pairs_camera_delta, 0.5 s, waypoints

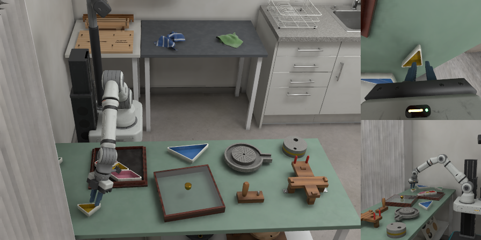R -375 357 1735, -30 91 28, 78 40 -49, 22. Base. Camera 1419, 3 -79 -61

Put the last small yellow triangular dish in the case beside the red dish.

position x=-11 y=+38 z=+11 rotation rx=+0.1 ry=+0.2 rz=+0.2 | base forward=+0 left=+0 turn_left=+0.0
